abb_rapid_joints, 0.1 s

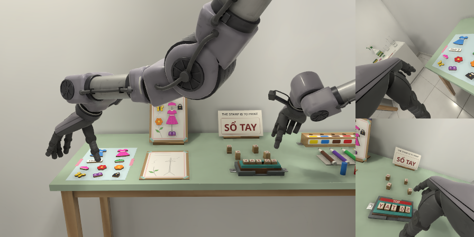R joints -53 0 113 -43 -53 117, 124 -358 127, 24 7 -97, 5 -100 -6, 70, tips 15 -12 123, 26 103 125, 5 43 74, -11 40 66, -27 38 59. L joints 30 -16 51 158 46 -166, 623 -3 150, 0 0 -100, -100 0 0, 96, tips 15 12 123, 26 -105 124, 5 -106 125, -16 -106 122, -40 -102 103. Torso joints 652. Base. Camera 96 571 477, 36 -89 -30, -93 -37 -2
T_ROB_R: MoveAbsJ [-53.0,-0.2,112.6,-43.5,-52.8,117.0], vmax, fine, tool0;
T_ROB_R: g_MoveTo 70.0;
T_ROB_R: Set_thumb [14.8,-11.9,122.9];
T_ROB_R: Set_index [25.7,103.0,125.3];
T_ROB_R: Set_middle [5.0,43.2,73.8];
T_ROB_R: Set_ring [-11.3,39.8,66.0];
T_ROB_R: Set_little [-27.1,37.7,59.1];
T_ROB_L: MoveAbsJ [30.3,-15.6,51.0,158.3,46.2,-166.5], vmax, fine, tool0;
T_ROB_L: g_MoveTo 96.0;
T_ROB_L: Set_thumb [15.0,12.0,123.1];
T_ROB_L: Set_index [25.9,-105.4,124.4];
T_ROB_L: Set_middle [5.0,-106.2,125.3];
T_ROB_L: Set_ring [-16.1,-106.3,121.7];
T_ROB_L: Set_little [-39.7,-102.0,103.2];
Set_torso [652.2];
Set_base [0.0,0.0,0.0];

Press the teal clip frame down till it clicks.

Stop;
